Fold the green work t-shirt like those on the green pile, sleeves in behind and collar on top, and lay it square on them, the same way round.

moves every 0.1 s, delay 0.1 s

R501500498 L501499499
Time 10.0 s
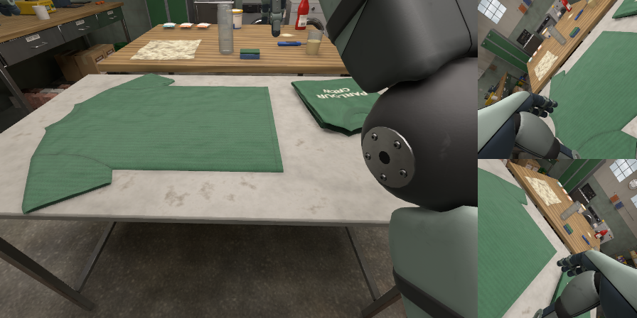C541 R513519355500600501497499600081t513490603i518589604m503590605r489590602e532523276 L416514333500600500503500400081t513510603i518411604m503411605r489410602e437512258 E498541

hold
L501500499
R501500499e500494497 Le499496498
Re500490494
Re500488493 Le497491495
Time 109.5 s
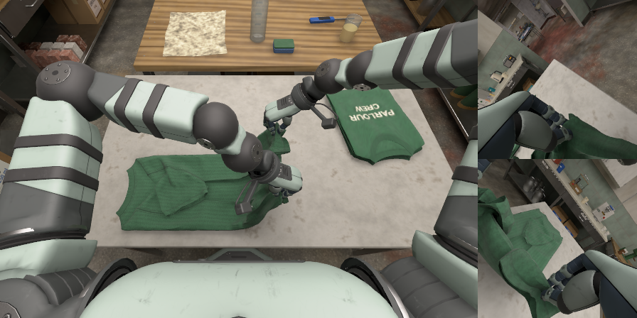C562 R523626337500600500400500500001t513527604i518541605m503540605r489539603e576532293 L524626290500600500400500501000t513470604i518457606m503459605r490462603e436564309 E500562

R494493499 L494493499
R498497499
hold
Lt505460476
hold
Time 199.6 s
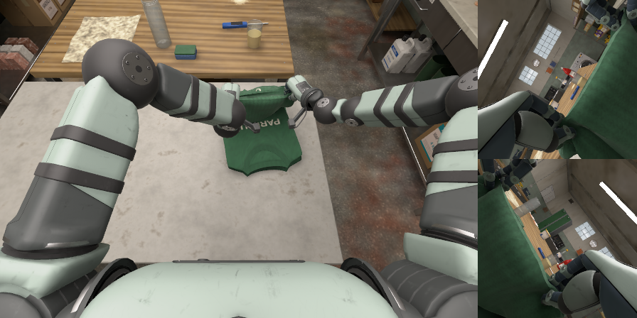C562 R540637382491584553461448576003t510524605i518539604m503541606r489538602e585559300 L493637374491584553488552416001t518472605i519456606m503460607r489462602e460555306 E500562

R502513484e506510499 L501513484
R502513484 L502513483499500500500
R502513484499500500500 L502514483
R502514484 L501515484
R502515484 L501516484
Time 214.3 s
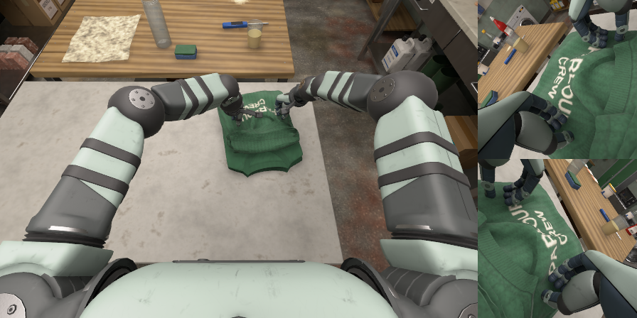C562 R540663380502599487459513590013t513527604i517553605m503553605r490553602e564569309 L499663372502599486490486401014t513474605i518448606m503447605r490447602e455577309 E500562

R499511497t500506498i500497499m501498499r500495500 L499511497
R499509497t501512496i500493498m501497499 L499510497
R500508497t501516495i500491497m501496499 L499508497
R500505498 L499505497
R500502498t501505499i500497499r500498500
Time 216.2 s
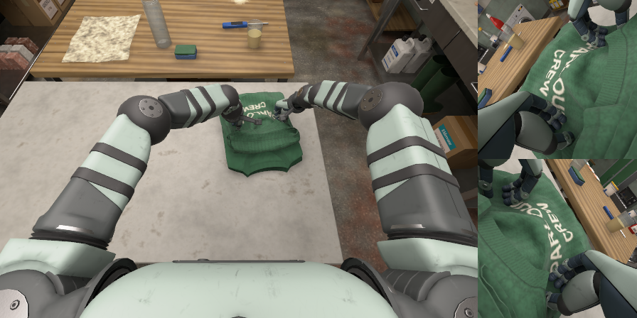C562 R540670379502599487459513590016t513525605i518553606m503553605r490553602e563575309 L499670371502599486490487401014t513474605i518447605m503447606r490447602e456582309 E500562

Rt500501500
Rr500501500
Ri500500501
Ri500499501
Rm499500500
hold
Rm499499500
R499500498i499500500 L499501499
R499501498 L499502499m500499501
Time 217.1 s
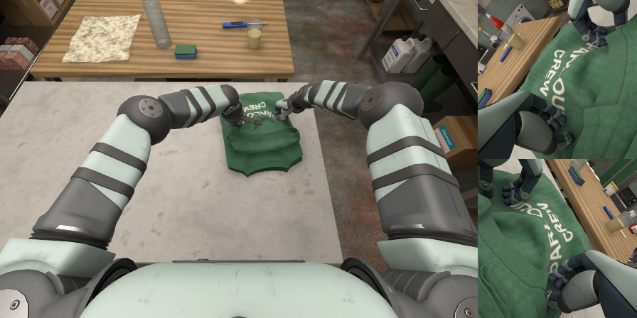C562 R540670379502599487459513590014t513526605i518552606m503553605r490553602e563575309 L499670371502599486490487401014t513474605i518447605m503448605r490447602e456582309 E500562

hold
R500500499
R500500499m501500500 Li500500499
Ri500500499
R499499499t500500499m501501500
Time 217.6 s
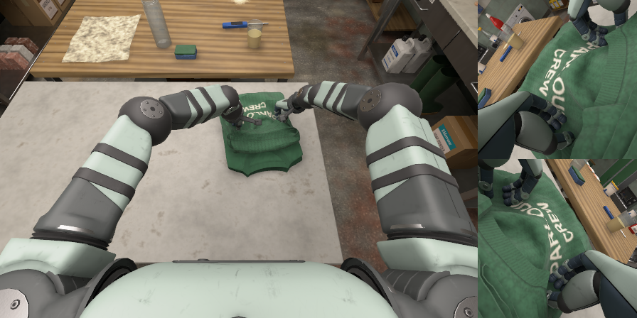C562 R540670380502599487459513590014t513526605i517552606m503552605r490553602e563575309 L499671371502599486490487401014t513474605i518447605m503447605r490447602e456582309 E500562

Ri501501499
Ri501501500
R500499498r499500500 Li500500501
Rt500497500i500504501m500504500r499503500 Lt500502500i500497501m500497500r500497500
Rt500493501i500508501m499509500r499508500 Lt500506500i500493501m500493500r500494500
Rt500490500i500513500m499513499r500513499 Lt500509500i499488500m500488500r500491500
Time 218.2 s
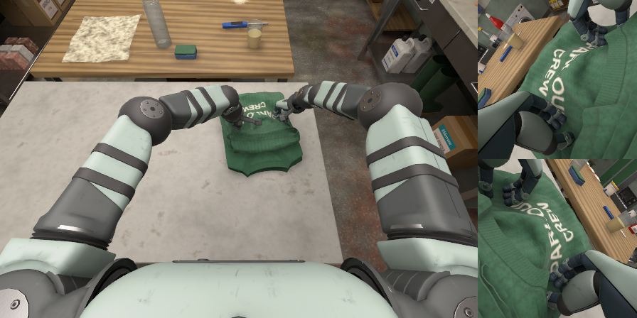C562 R540670379502599487459513590015t513525604i518553605m504553605r489554602e563575309 L499671371502599486490487401015t513474605i518447605m503447605r490447602e456582309 E500562

Rt500486500i500516499m499516499r500516499 L499499499t500511499i499485499m500485499r500489500
Rt499483500i500518499m500518499r501517499 L499499499t500512500i499482499m500482499r500489500
Rt499481499i500519498m500518499r501518498 Lt500512500i500481498m501481498r500488500
Rt500480498i500519498m500518498r501518498 Lt500512500i500482498m501481498r500488500
Rt500481497i500519497m500517498r501517497 Lt500512500i500483498m501481498r500488500
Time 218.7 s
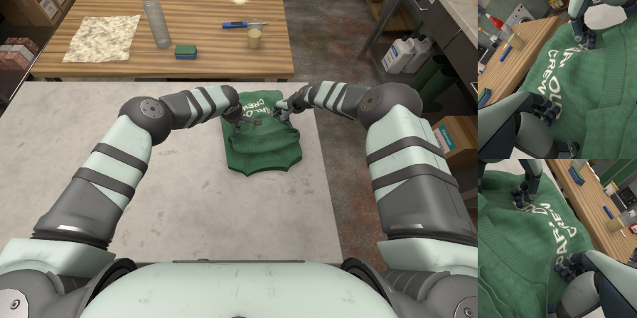C562 R540670380502599487459513590061t512504604i518577604m503578604r490578601e563575309 L499670371502599486490487401054t513491605i517423604m504424604r490430602e456582309 E500562

Rt500484497i500517497m500516498r500516497 Lt500512500i501484497m500482498r500489500
Rt500492499i500515495m501515498r500515497 Lt500513499i501486496m500483498r500489500
Rt500495499i500511495m501514498r500500503 Lt500511499i501489496m500485498r500492500
Ri500505497m501509499r499495504 Li501494497r500493500
Rt500499500i500499501m500504501r499492504 Li501500500m499496500r500494499
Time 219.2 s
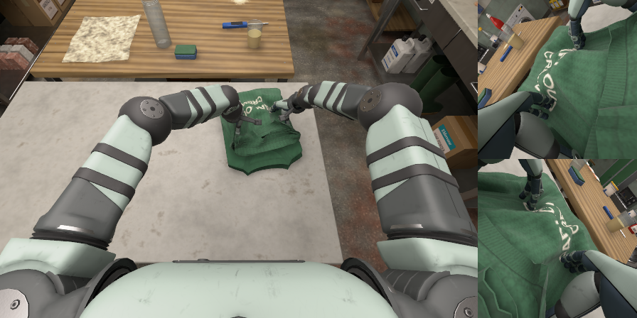C562 R540670380502599487459513590081t513487602i517600599m504600601r490596599e563575309 L499670371502599487490487401081t513509604i518401599m504399601r490414603e456582309 E500562

Ri500493504m500499502r499494503 Li500506503m499502502r499494499
Rt500501500i500491505m500497502 Li500509505m499505503
Rt500502500i500492504m500496502 Li500508504m499506502
Ri500494503m500495502 Lm499507502
Rt500502501i500495502m499494501 Li500504502m499507502
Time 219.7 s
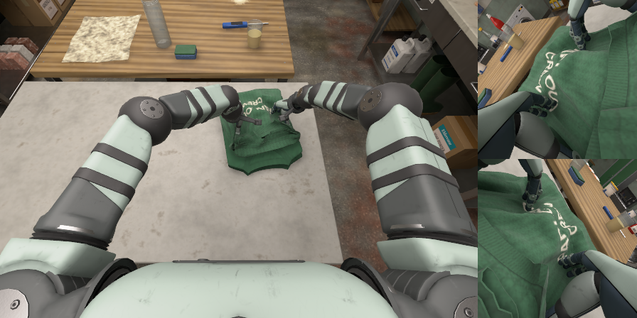C562 R540670380502599487459512590081t513488602i517592603m504597604r489588603e563575309 L499670371502599487490487401081t513510603i518409603m503402604r489408602e456582309 E500562

Rm499494501r500501499 Lm499507502
Ri501497501m499495501r500502499 Lm500507501r501500500
Rm500496501 Lm500506501
Ri501499500m500496500r501502499 Lm500505501r500501500
Rm500496500r501502499 Lr500501500
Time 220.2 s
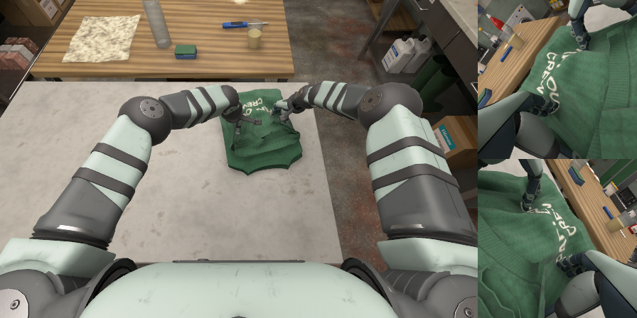C562 R540670380502599487459512590081t513489603i518587605m503591605r489589602e563575309 L499670371502599487490487401081t513510603i518413605m503411605r490409602e456582309 E500562

Li500498499m500503500
Ri500501500r500502499
Rm500498501r500502500
Ri500501499 Li500496499m500501500
Rr500502500 Lr500501500
Li500495498m500500501
Ri500499500
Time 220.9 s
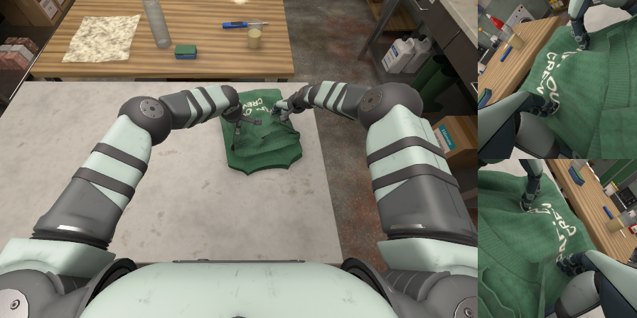C562 R540670380502599487459513590081t513489603i518588604m503590605r490590602e563575309 L499670371502599487490487401081t513511603i518413605m503412605r490409602e456582309 E500562

Ri500498501
Ri500496501r499501499 Lm500500499
Ri499495502 Li500499500
Ri499494501
Ri500494501
Ri500495501 Lm500500501
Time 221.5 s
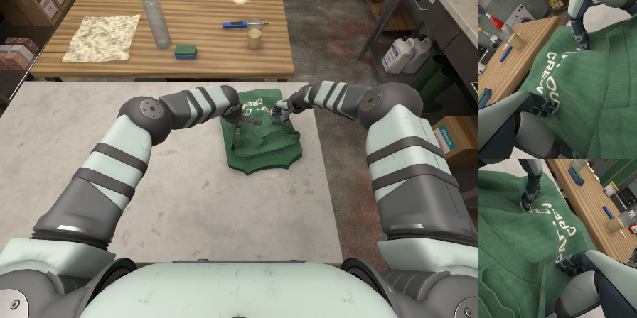C562 R540670380502599487459513590081t513489603i517582605m503589605r489590602e563575309 L499670371502599487490487401081t513511603i517411604m503411605r490410602e456582309 E500562

Ri500496501
Ri500496501
Rr500501500
hold
hold
Rr500501500
hold
Ri500499500m500499500 Lr500500501
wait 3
Lr499500500
Rr501501500
hold
hold
R500499497r500501500 L499500497r500500499
R501499496m500500499 L499499496
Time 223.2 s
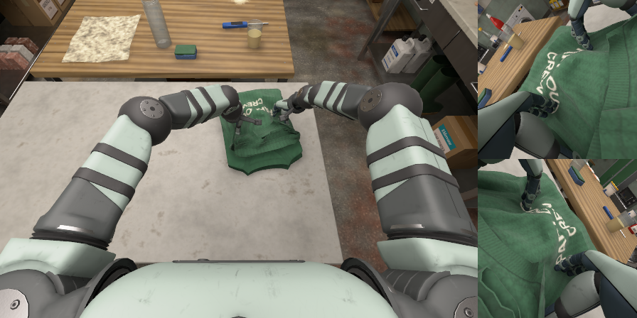C562 R540670380502599487459513590081t513489603i517578606m503589605r490590602e563575309 L499670371502599487490487401081t513511603i517411604m503410605r489410603e456582309 E500562

R501499495 L499499495m500500499
R501499495 L499499495
R501499496i501500501m500500501r499500500 L499499495
R501499496 L498499496
R501499495i501500500m500499501r499499500 L498499496m500502501
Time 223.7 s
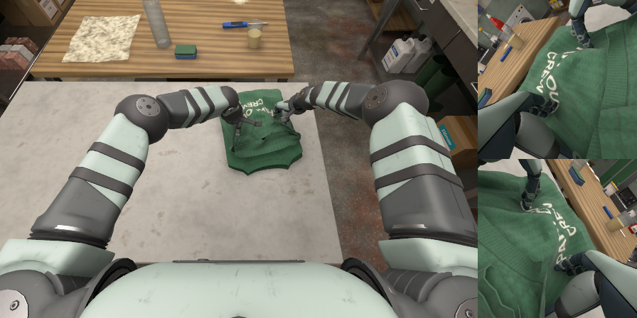C562 R540670378502599487459513590081t513489603i517578606m503590604r490591602e564573309 L499670370502599487490487401081t513511603i517411604m503409604r489409602e455581309 E500562

R501499495r500499500 L499499495
R501499495i500501499 L499499495
R501499495 L499499495
R501499495i499502500m500498501 L499499495
R501499495 L499499496
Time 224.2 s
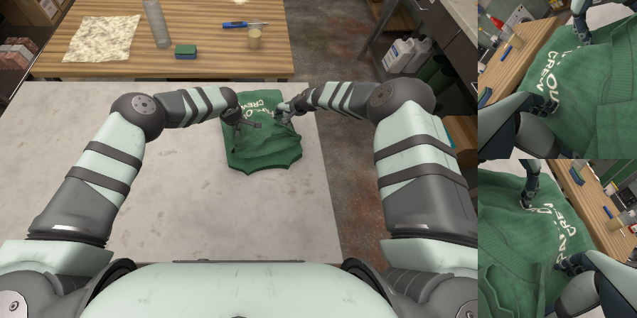C562 R541669376502599487459513590081t513490603i518580606m503590605r489590602e566572308 L499670368502599487490487401081t513511603i517411604m503410605r489409602e453580309 E500562

R501499495i499500500 L499499496
R502499496t499500500i500499500m500498500 L499499495
R502499496m500498500 L499499495
R501499495 L499499496m500502501
R501499495 L499499496
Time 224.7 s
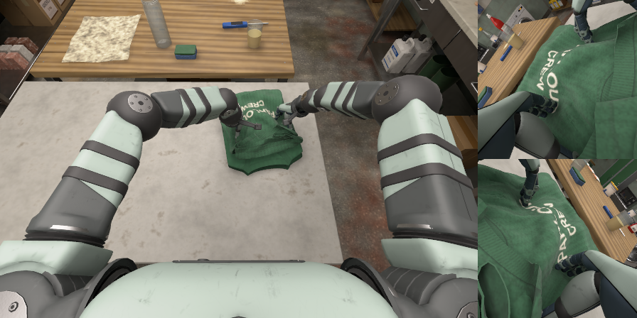C562 R542669375502599487459513590081t513490603i517581606m503589606r489590602e567570308 L499670366502599486490487401081t513511603i517411604m503410605r489409602e452580309 E500562

R501499495m500499500 L498499496
R501499495 L499499495
R501499496t500499500 L499499495
R501498496 L499499495
R501498496 L499499496m500501500
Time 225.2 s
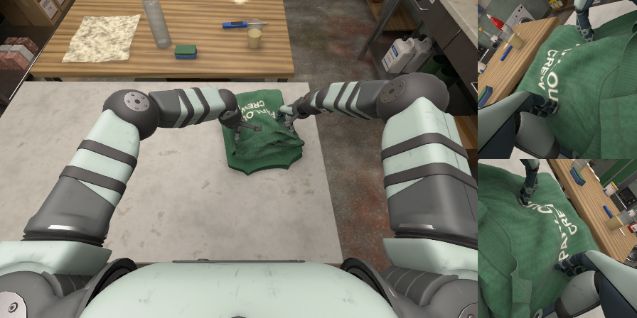C562 R543669373502599487459513590081t512490603i517581606m503589605r489590602e568569308 L498670365502599486490487401081t513511603i517411604m503411606r489410602e451579309 E500562

R501499495 L499499496
R501499495m500500499 L499499495
R501499496 L499499495
R500499496m500501500 L499499496m500501500
R500499495 L499499496
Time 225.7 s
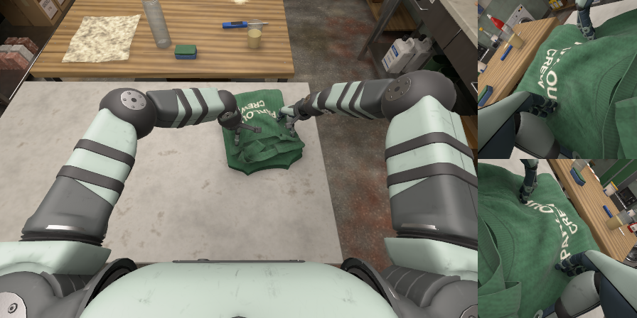C562 R543669371502599487459513590081t512489603i517581606m503589605r489590602e569568307 L498669363502599486490487401081t513511603i517411604m503410606r489410602e450578309 E500562

R501499496 L499499496
R501499497 L499499497
hold
Ri501499500
R499499499
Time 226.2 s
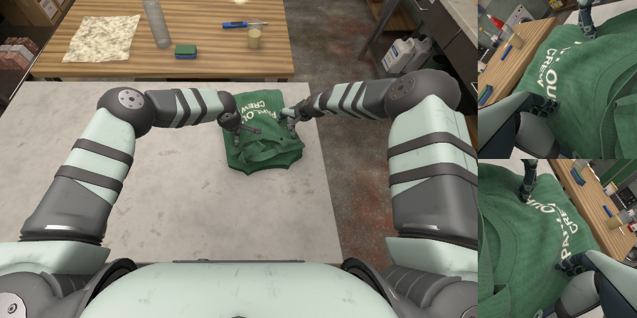C562 R544669370502599487459513590081t512489603i518581606m503591605r489590602e570567307 L498669362502599486490487401081t513511603i517411604m503411605r489410602e449578310 E500562

Rm500498501
Ri500499500
R499499498
R499499497i500504500
Ri500508499m500499500
Ri500508498
Lm500500499
hold
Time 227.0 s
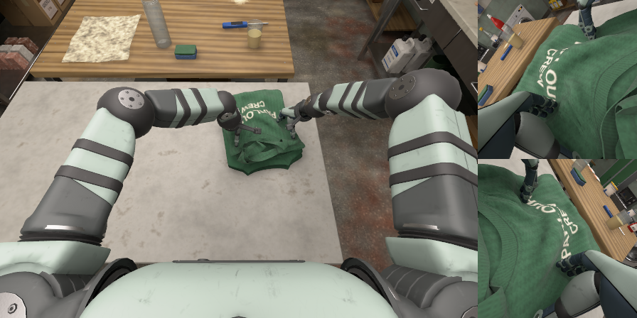C562 R544669370502599487459513590081t512489603i518586605m503590606r489590602e570567307 L498669362502599486490487401081t513511603i517411604m503411605r489410602e449578310 E500562

hold
hold
Lm500500501
hold
hold
Rm500499499
Lm500501500
hold
hold
Lm500501500
Rm500500501
hold
hold
Lm500501501
hold
hold
hold
Lm500501500
hold
hold
hold
Rm500501500
hold
Lm500500499
hold
hold
Rm500499500
hold
Lm500501501
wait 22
Lm500500499
Lm500500499
hold
Lm500500501
hold
hold
hold
Lm500501500
hold
L499496498t500493501i500505501m500503500r500504500
L499489498t500489501i500509501m500506500r500508500
L499484499t500487501i500511501m500510500r500510500
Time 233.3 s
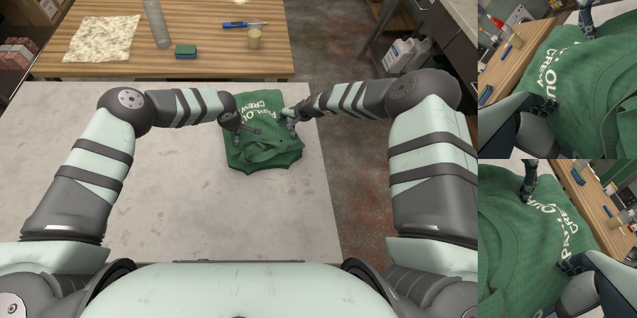C562 R544669370502599487459513590081t512489603i518587605m503590605r489590602e570567307 L498669362502599486490487401081t513510603i517411604m503410605r489410602e449577310 E500562

L499483499t500488500i500511500m500511500r500510500
L499484499t500489500i500510500m500511500r500511500
L499485499t500489500i500511500m500511500r500511500
L499488498t500489500i500511500m500511500r500511500
L500492499501501500500t500488500i500511500m500511500r500511500
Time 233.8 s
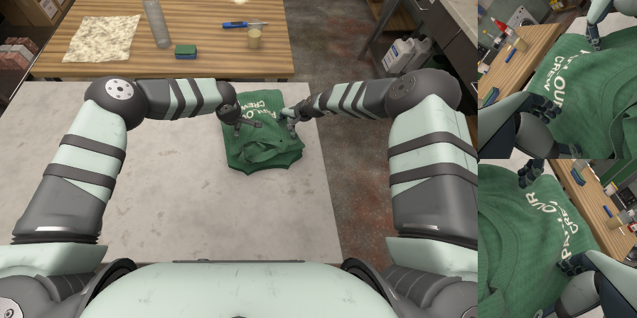C562 R544669370502599487459513590081t512489603i518587605m503590605r489590602e570567307 L498661362502599486490486401050t513491604i517429605m503426605r489427602e448572310 E500562

L500495499t500490500i500511500m500511500r500511500
L501497498501502500500t500491500i500511500m500511500r500511500
L503497497t500498500i500505500r500507500
L504498496501502500500t500497500i500504500m500505500r500504500
L506498496501502500500t500497499i500503499m500501499r500503500
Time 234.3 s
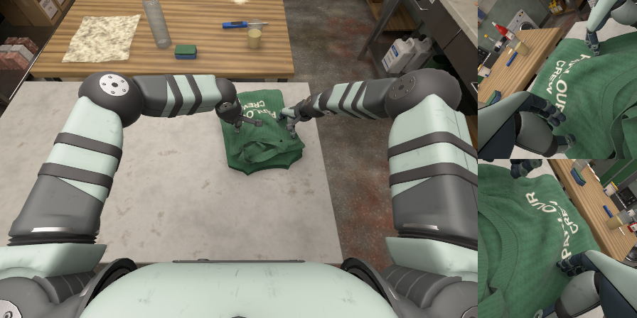C562 R544669370502599487459513590081t512489603i518587605m503590605r489590602e570567307 L499658362502599487488488401021t513477605i517445605m503443605r489443602e447570310 E500562

L506498496501503500500t502481494i500512496m500505498
L506498496t500499500i500501500m500502500
L506498496501502499500t500496499i500502500m500502500
L507498496501502499500t501488495i500506498m500505499
L507498496501502500500t499505502i500497501m500500501
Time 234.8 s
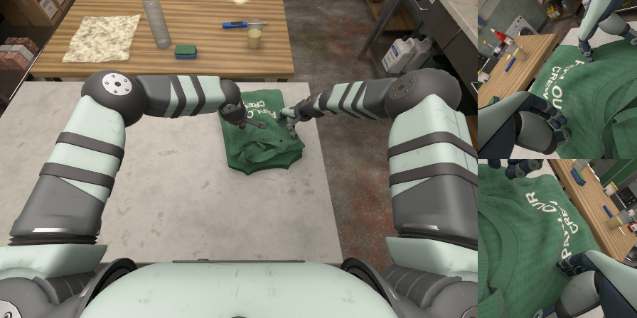C562 R544669370502599487459513590081t512489603i518587605m503590605r489590602e570567307 L502658360502599489484489402009t513470603i517450604m503447605r489446602e448569310 E500562

Rm500500499 L507499496501503500500m500499501
L506499496501503500500t499511503
L504499497501502500500
L503499498501502500500
Rm500500501 L502500498
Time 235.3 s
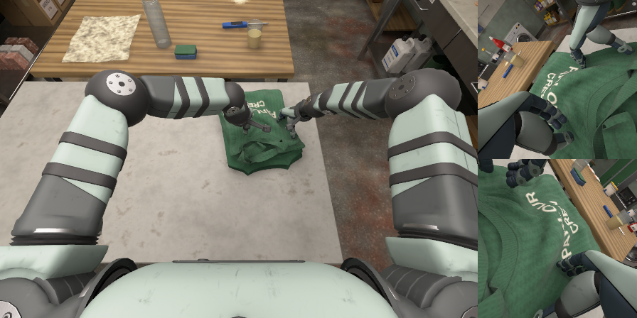C562 R544669370502599487459513590081t512489603i518587605m503590604r489590602e570567307 L506657359501600490480491403014t512474604i517448605m503447605r489446602e450569310 E500562

L501501498
L501504499
L501506499
L500506499e500511500
L500506499e500510501
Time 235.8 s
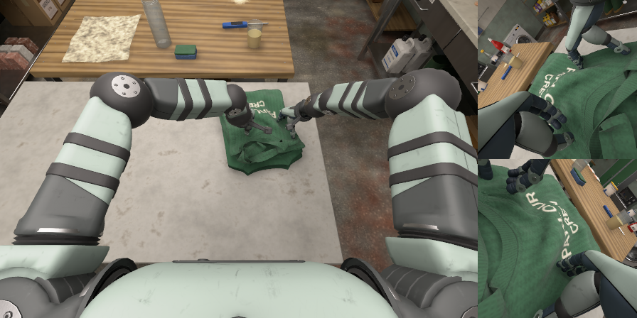C562 R544669370502599487459513590081t512489603i518587605m503590605r489590602e570567307 L507659359501600491478491403015t513475604i517448605m503447605r489446602e451570310 E500562

Rm500499500 L499507499
L499508498
L499509497
L500508498
L500508499
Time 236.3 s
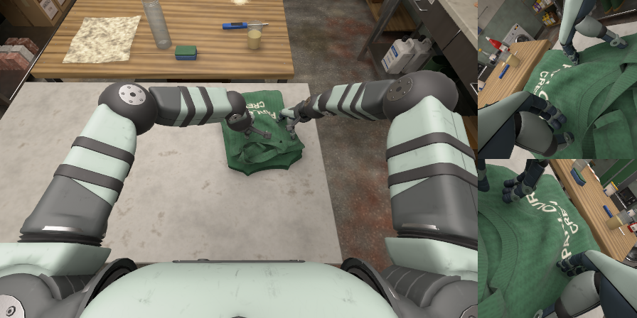C562 R544670370502599487459513590081t512489603i518587605m503590605r489590602e570568307 L507665359501600491478491403015t513475604i517448605m503447605r489446602e452575310 E500562

L499509498
L499510497
L499510497
L499509498
hold
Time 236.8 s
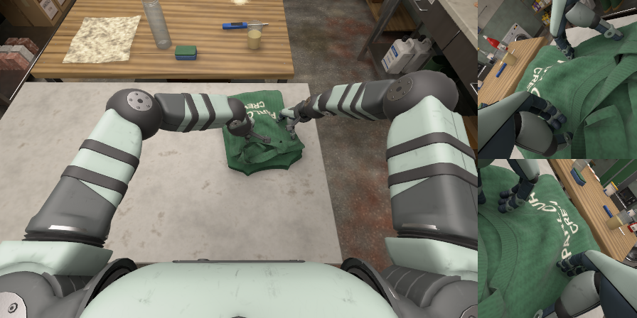C562 R544670370502599487459513590081t512489603i518587605m503590605r489590602e570568307 L508670358501600491478492403015t513475604i517447605m503447605r489446602e453579309 E500562

Li500499500
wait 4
Li501500500
Lt500501501i501498500m500499500r500499500
Rm500500501 Lt500505501i501494500m500494500r500496500
Lt500508500i500489500m500490499r500492500
Lt500513499i500485499m500486499r500490500
Rm500499500 Lt500516499i500483499m500483499r500489500
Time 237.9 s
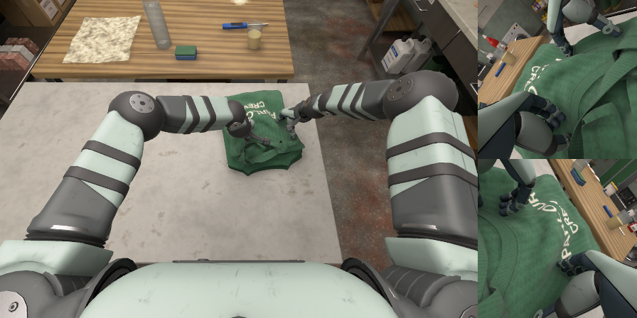C562 R544670370502599487459513590081t512489603i518587605m503590606r489590602e570568307 L508671358501600491478492403023t513478605i518443605m503442605r489442602e453580309 E500562

Lt500519499i499482499m500482499r500489500
Lt500520498i499482498m500482498r500488500
Lt501520498i499482498m500483498r500488500
Lt501518497i500483497m500483498r500489500
Lt500507500i500487498m500484498r500490500
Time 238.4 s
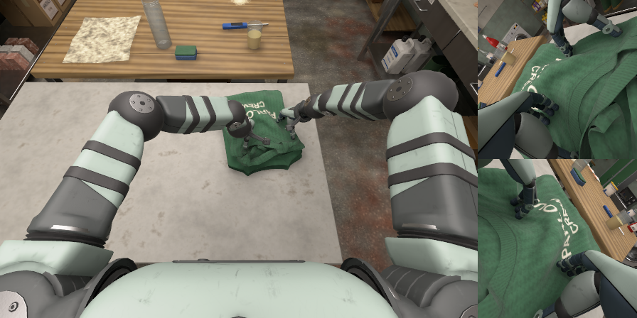C562 R544670370502599487459513590081t512489603i518587605m503590606r489590602e570568307 L508671358501600491478492403069t513501603i517419604m503419603r489427602e453580309 E500562

Li500490497m500486498r500489500
Rm500499499 Li500493496m500491499r500494500
Li501498498m500496501r500495500
Li501503501m500506503
Li500508504m500510504
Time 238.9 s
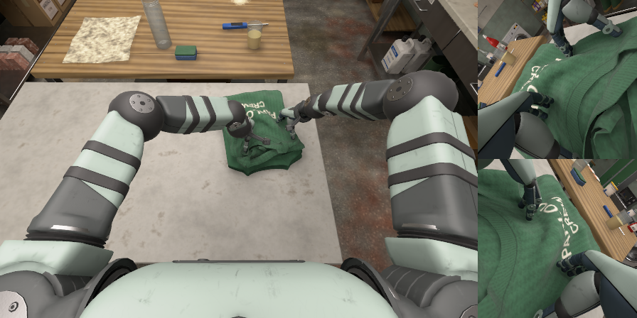C562 R544670370502599487459513590081t512489603i518587605m503589605r489590602e570568307 L508671358501600491478492403081t513511603i517401599m503398601r489412602e453580309 E500562

Li500508504m500512503
Li500506503m500510502
Rm500500501 Lm500507501
Li500502501m500505501
hold
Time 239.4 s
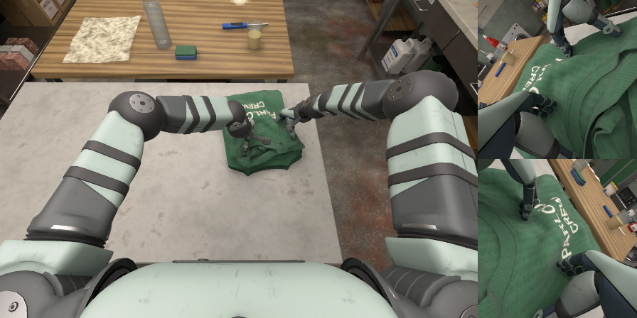C562 R544670370502599487459513590081t512489603i518587605m503589605r489590602e570568307 L508671358501600491478492403081t513511603i518409603m503411605r489410602e453580309 E500562

Lm500502501
L499500498m500500501
Li500501500
Li500501501m500499500
hold
Lm500499499
hold
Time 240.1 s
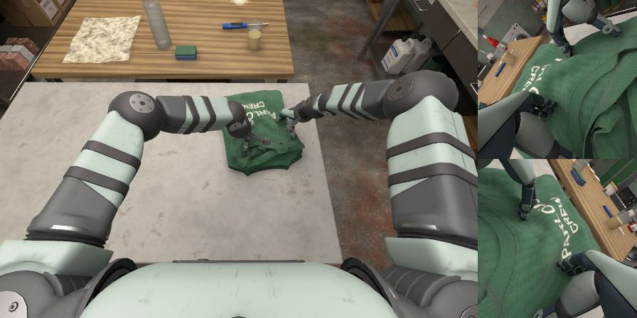C562 R544670370502599487459513590081t512489603i518587605m503590605r489590602e570568307 L508671358501600491478492403081t513511603i518411604m503412606r489410602e453580309 E500562

hold
hold
hold
Lm500499499
hold
hold
hold
Lm500499501
Rm500500499
hold
hold
hold
Lm501500500
Rm500500501
Li501500500
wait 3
Lm499500499
Li499500499
hold
hold
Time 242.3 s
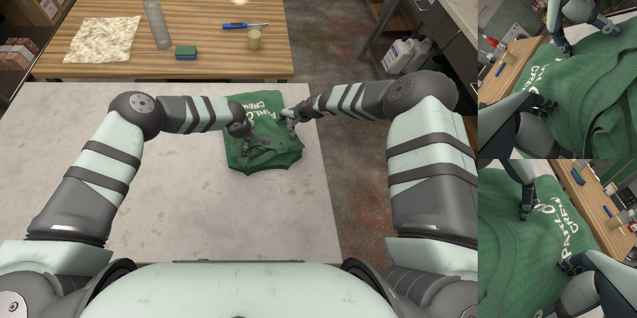C562 R544670370502599487459513590081t512489603i518587605m503590605r489590602e570568307 L508671358501600491478492403081t513511603i518411604m503410605r489410602e453580309 E500562

Li500500501
Lm500500501
L499499498
L499499497
L499499496
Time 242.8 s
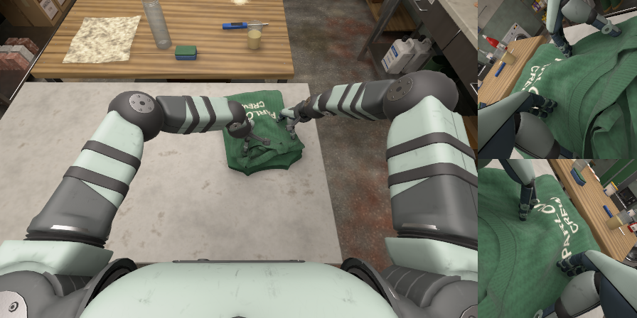C562 R544670370502599487459513590081t512489603i518587605m503590605r489590602e570568307 L508671358501600491478492403081t513511603i517411604m503410605r489410602e453580309 E500562

L498499496
L498499496
L498499496
L498499495
hold
